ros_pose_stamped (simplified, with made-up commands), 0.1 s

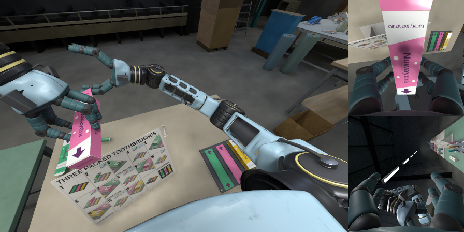R 519 119 1388, 0 96 29, -22 28 -93, 101, tips 19 -59 131, 19 58 131, -19 58 131, -19 -58 131. L 355 126 1332, -17 -27 -95, 2 -96 27, 46, tips 19 31 131, 19 -31 131, -19 -30 131, -19 32 131. Base. Head -20 50. Camera 127 -25 1567, 60 -22 -77, -34 -94 0
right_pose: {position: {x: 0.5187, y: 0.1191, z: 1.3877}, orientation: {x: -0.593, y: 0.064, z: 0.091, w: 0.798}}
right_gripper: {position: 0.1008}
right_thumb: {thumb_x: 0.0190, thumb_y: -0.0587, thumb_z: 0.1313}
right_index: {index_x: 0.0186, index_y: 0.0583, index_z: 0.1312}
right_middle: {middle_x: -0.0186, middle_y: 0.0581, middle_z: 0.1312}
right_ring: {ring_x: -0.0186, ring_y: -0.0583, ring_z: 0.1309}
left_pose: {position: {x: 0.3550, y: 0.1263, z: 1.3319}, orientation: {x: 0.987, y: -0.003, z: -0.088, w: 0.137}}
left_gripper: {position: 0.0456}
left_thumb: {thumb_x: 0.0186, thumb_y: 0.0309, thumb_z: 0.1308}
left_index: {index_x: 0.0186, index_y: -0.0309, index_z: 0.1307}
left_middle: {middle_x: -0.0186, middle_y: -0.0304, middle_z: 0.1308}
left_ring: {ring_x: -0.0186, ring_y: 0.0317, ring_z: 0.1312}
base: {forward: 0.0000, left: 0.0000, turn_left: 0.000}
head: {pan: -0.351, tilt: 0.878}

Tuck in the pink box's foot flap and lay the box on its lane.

right_pose: {position: {x: 0.5133, y: 0.1182, z: 1.3840}, orientation: {x: -0.590, y: 0.068, z: 0.099, w: 0.798}}
right_gripper: {position: 0.1015}
right_index: {index_x: 0.0186, index_y: 0.0586, index_z: 0.1311}
right_middle: {middle_x: -0.0186, middle_y: 0.0588, middle_z: 0.1310}
right_ring: {ring_x: -0.0186, ring_y: -0.0585, ring_z: 0.1308}
left_pose: {position: {x: 0.3553, y: 0.1264, z: 1.3319}, orientation: {x: 0.987, y: -0.003, z: -0.088, w: 0.136}}
left_gripper: {position: 0.0310}
left_thumb: {thumb_x: 0.0186, thumb_y: 0.0224, thumb_z: 0.1300}
left_index: {index_x: 0.0186, index_y: -0.0162, index_z: 0.1274}
left_middle: {middle_x: -0.0186, middle_y: -0.0159, middle_z: 0.1277}
left_ring: {ring_x: -0.0186, ring_y: 0.0181, ring_z: 0.1286}
base: {forward: 0.0001, left: 0.0001, turn_left: 0.000}
head: {pan: -0.349, tilt: 0.877}
